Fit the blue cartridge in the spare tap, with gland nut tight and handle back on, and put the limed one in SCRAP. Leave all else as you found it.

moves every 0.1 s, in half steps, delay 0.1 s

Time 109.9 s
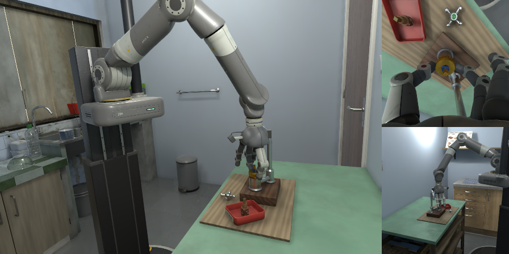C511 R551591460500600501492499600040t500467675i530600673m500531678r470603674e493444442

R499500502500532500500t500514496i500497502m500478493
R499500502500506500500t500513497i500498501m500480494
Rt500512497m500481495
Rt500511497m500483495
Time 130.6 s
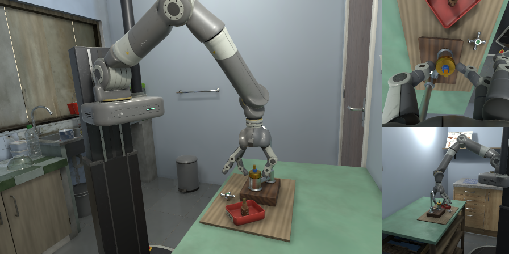C511 R551592460499600501406499533049t500463676i530612667m500535678r470610668e491449435

R500500497500420500500i500508493r500510492e475552439
R501500498500462500500i500505496r500506495
R500500503498492499500i500503498r500503497
R500500503
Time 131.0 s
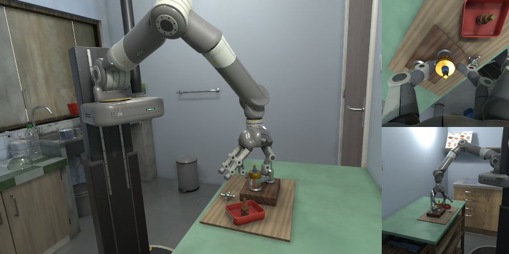C511 R551592460499600500403499477050t500463676i530623658m500535678r470623658e487458423

hold
Rt500505500m500495500
R500498500r500504496
Rt500505500m500495500
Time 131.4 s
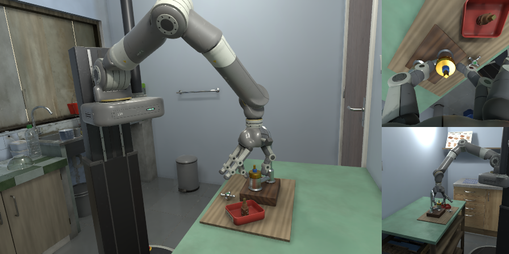C511 R551592460499600499403499478048t500463676i530625657m500535678r470620661e487458424

R499498502t500501500m500499500
R499498502500502500500t500512497i500498501m500480494r500503497
Rt500526491i500495504m500460484r500499500
R500502500500506500500t500537484i500493506m500446471r500496503
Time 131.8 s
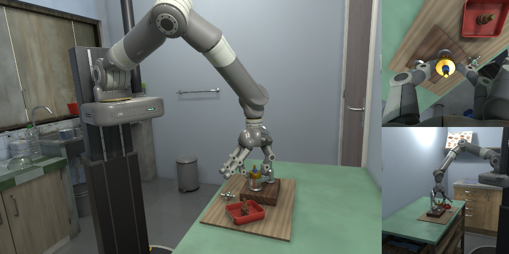C511 R551592460499600499402499478042t500466676i530623658m500532678r470620661e487457424

R500504500500518500500i500492506r500495504
R500504500502532501500t500537484i500492506m500446471r500496503
R500502500501544498500i500492506r500497502e498504496
R500502500501550498500i500492505
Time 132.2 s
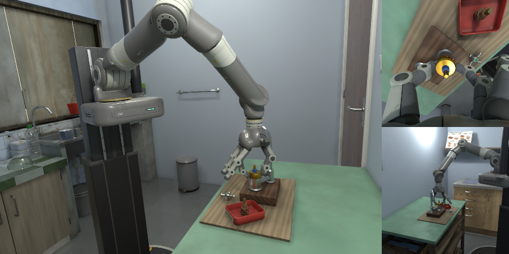C511 R551592460499600500400499492039t500468675i530614665m500530677r470611668e488457424

R500502500500552500500i500492505r500499500
R500502500500546500500i500492505m500446471
R498502499500530500500i500492505
R498500496500486500500
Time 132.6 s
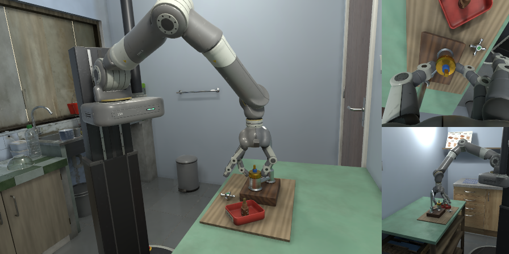C511 R551592461499600500404499527038t500469675i530605671m500530677r470604673e488457424

hold
hold
hold
hold
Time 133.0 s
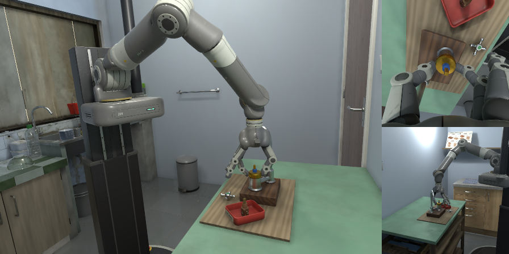C511 R551592462499600501402499522037t500469675i530599675m500530677r470602674e488457424

R498500493499506502500
R498500493497512500500
R498500493498512499500
R498500490500512500500
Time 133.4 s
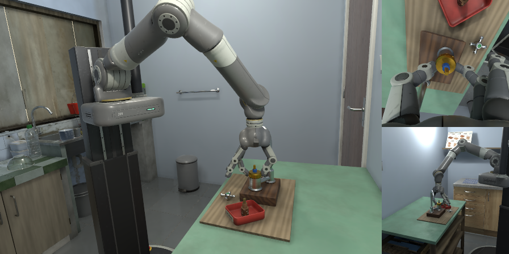C511 R551592462499600500404499527037t500469675i530599675m500529677r470602674e488457425

R498500490500510500500
hold
R496500489
hold
Rt500527490m500458481r500505497
R496498486t500509498m500485496r500502499
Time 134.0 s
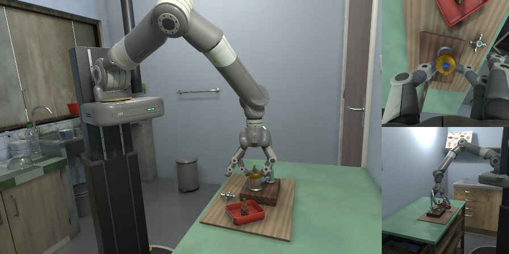C511 R551592462499600501405499531036t500470675i530599675m500529677r470602674e488457425

R494498482t500499500m500501500r500499500
R492498481499500502500t500498500m500502500r500499501
R494498482500492500500t500497500m500502500
R496500489498458499500t500497500m500502500
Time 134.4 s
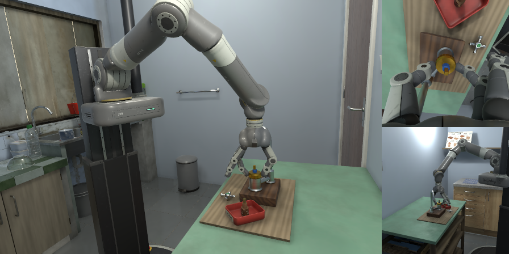C511 R551592460499600501405499531043t500466675i530599675m500532678r470602674e487457424

R498500499498426499500t500496500i500512492m500503500r500510493e498508493
R500498503500444500500t500496500i500519488r500516489
R500500500500480500500i500519487r500515489
Rt500499500i500513490r500511491
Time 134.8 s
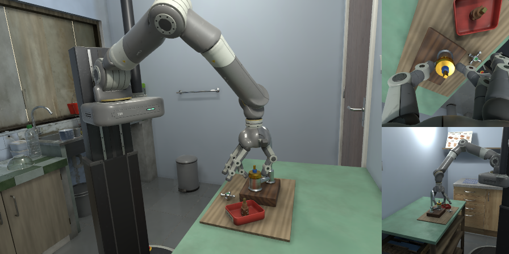C511 R550592459499600500400499493049t500463675i530609669m500535678r470611668e486458422

R500500500500500500500r500508494
Ri500505496
Rr500503497
Rt500503500i500506495m500497500
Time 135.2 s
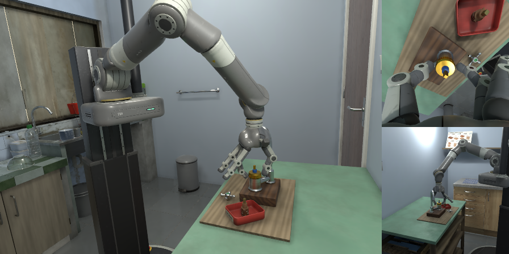C511 R550592459499600500400499491051t500462675i530619662m500536678r470624658e486458422

Rt500504500m500495500
R500498503500502500500m500495500
R501498506t500504500m500495500
R501498506t500504501m500499500
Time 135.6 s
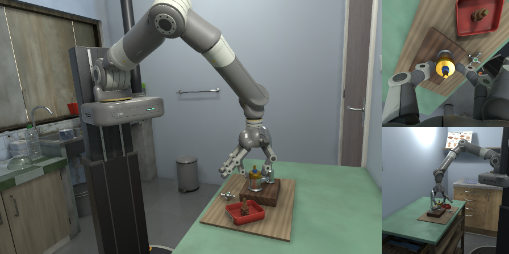C511 R550592459499600500400499492045t500465675i530624657m500533678r470620661e486457423

R500500503t500500501
R502502501500502500500t500508498i500498501m500484496r500503497
R500504500500508500500t500518494i500495504m500468489r500499500
R500506500500512500500t500528489i500493506m500456480r500496503
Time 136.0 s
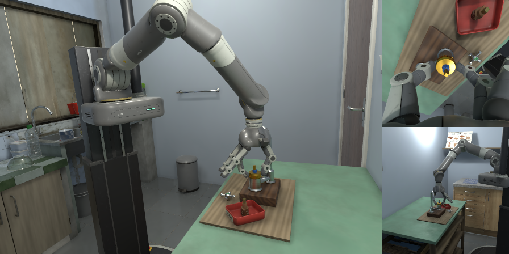C511 R551592460499600500400499493042t500467676i530624658m500532678r470620661e487457423

R500504500500516500500i500492506r500494504
R500504500500518500500t500528490i500492506m500457481r500496503
R500500500500500500500t500527490i500492506r500498502
Ri500492505
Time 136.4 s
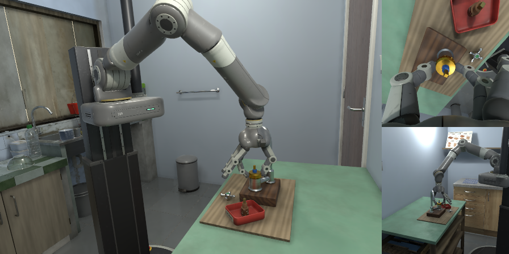C511 R550592460499600500400499504038t500468675i530615665m500530678r470609670e487457423

Ri500492505m500457480r500500499
Ri500492505r500499500
Ri500492505r500496502
Ri500492504r500492504
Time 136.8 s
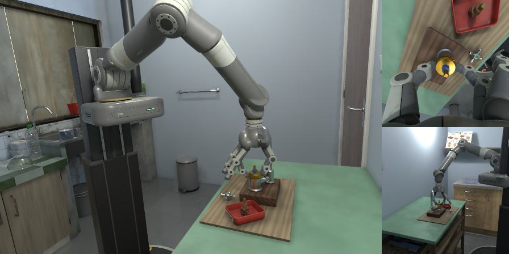C511 R550592460499600500400499500038t500468675i530605671m500530678r470608670e487457423

R500500500500504500500
R500500500500510500500i500496502r500493504
R500500500500514500500i500497501r500494503
R500500500500514500500
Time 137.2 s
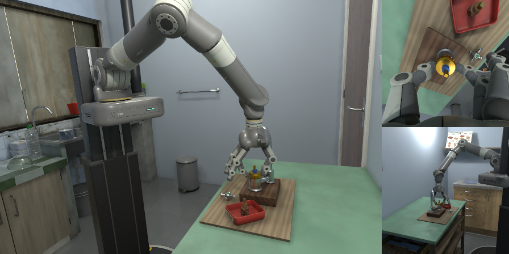C511 R550592460499600500400499504038t500468675i530597675m500530678r470600674e487457423

R500500500500510500500
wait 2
Rt500518494m500470489r500499500
Rt500504499m500492499r500499500
Rt500499500m500501500r500501500
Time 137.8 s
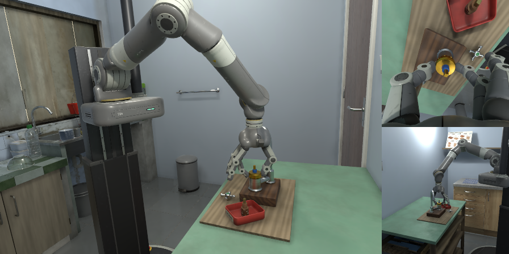C511 R550592460499600500400499509039t500468675i530595676m500530678r470595676e487457424

R500496500t500498500m500502500r500501500
R500480500t500497500m500503500
R498460499500504500500t500496500i500504498m500504500r500503498
R497442497500510500500t500496500i500515492m500504500r500516491
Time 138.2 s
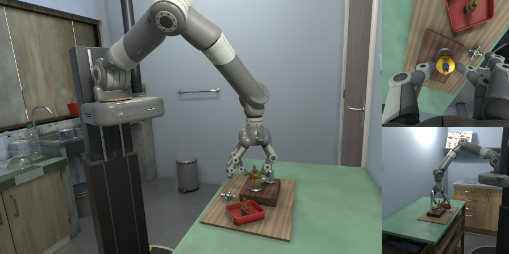C511 R551589460499600500401499510046t500465675i530595676m500534678r470596676e487456424

R489440494500518500500i500517491r500517490
R463472485502538501500i500516490m500501500r500516490e466472485
R436510477502560501500i500514490r500514489e463484475
R428540481502568501500i500512491r500511491
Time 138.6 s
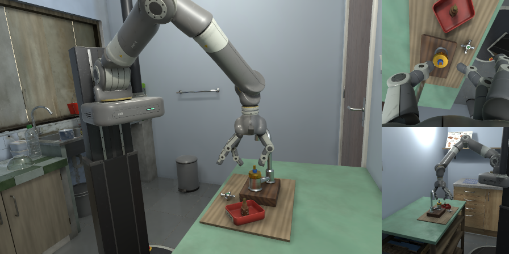C511 R545581458499600501406499533052t500462675i530613666m500537678r470614665e480447423

R431556496502568501500i500509493r500508494
R439564512502568501500e511504509
R445564520502566501500e534494538
R455558520500558503500e543496545
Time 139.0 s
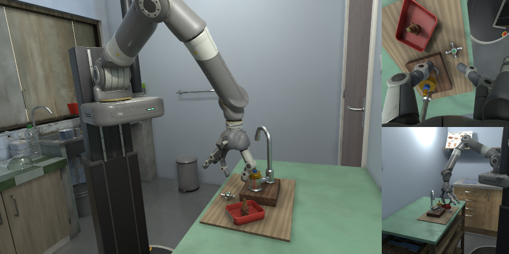C511 R530593458499600502435498576052t500462675i530624658m500537678r470625657e478447421

R466550519500548503500e538506533
R479540514500538500500e526514519
R487532507500528500500e518516509
R493518505500514500500
